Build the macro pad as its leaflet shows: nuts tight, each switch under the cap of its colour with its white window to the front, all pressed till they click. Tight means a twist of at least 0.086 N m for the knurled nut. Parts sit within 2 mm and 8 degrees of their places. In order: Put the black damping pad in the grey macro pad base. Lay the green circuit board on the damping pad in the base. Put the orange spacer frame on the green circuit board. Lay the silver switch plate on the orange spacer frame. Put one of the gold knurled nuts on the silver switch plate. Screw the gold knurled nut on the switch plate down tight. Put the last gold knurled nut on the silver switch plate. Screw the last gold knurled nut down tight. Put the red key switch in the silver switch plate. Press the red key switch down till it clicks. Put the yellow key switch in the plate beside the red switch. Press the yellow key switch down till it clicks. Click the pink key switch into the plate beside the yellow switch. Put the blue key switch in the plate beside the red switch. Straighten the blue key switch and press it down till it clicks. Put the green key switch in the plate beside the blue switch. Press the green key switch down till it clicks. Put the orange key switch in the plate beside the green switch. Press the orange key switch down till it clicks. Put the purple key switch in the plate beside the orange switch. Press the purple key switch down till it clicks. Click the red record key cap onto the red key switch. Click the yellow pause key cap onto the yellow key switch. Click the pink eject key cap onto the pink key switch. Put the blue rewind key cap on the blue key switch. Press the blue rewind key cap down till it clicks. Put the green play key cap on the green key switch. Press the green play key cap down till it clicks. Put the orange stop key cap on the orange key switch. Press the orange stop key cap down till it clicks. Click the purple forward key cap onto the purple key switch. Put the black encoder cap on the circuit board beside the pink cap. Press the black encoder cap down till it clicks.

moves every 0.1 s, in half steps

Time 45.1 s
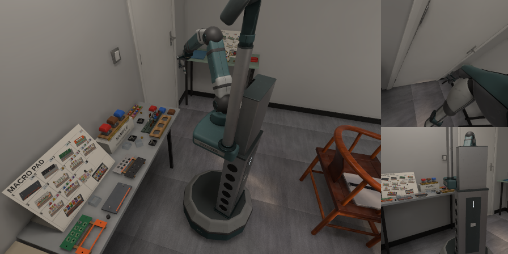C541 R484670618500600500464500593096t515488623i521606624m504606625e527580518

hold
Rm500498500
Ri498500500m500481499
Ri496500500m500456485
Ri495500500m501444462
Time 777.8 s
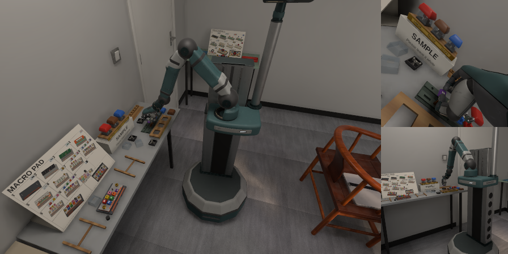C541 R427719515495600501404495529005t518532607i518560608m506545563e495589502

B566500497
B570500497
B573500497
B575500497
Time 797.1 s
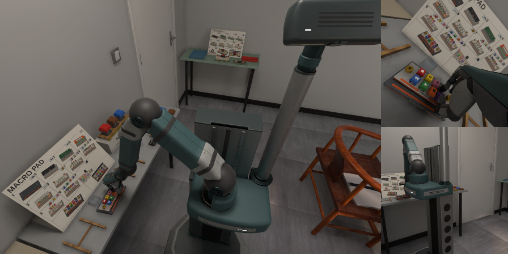C541 R403728393500600501405500531011t517528606i518565607m506544574e464595376

R500484500t499488502i497520503
R503462497497502500500t499489502i497522503
R510444488495508503500t499493501i498511501
R521438475489512504500t499496500i500499499
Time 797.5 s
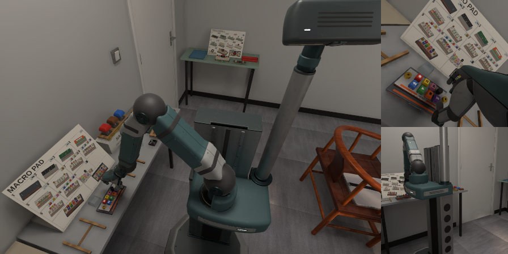C541 R404720391498600498406499534033t516516609i515585610m506544574e469590374

R528440466485516506500i501495499
R531446460484518507500i501495499
R528458463485516506500
R519472474489512504500i500499500
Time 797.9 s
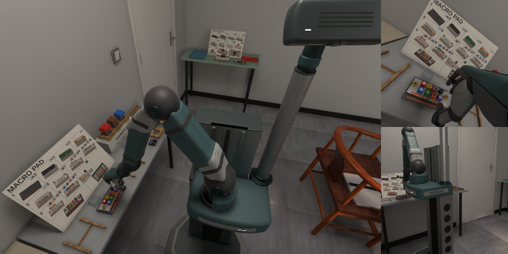C541 R410710384493599488411499545032t516514608i516579609m506544574e479581370

R509486486493506502500
hold
hold
hold
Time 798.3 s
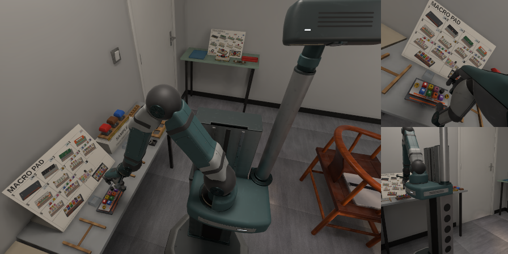C541 R411709383492599486412500547032t515514608i516579609m506544574e481579369

hold
hold
hold
hold
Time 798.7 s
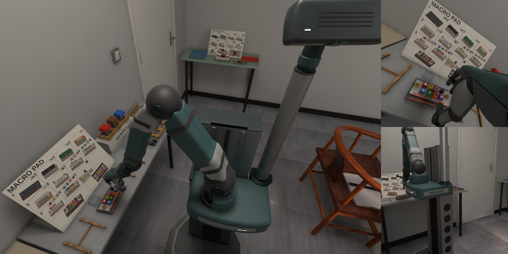C541 R411709383492599486412500547032t515514608i516579609m506544574e481579369

hold
hold
hold
hold
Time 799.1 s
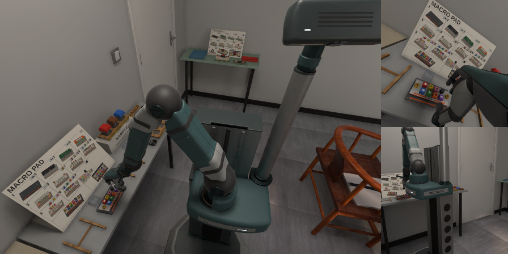C541 R411709383492599486412500547032t515514608i516579609m506544574e481579369

done
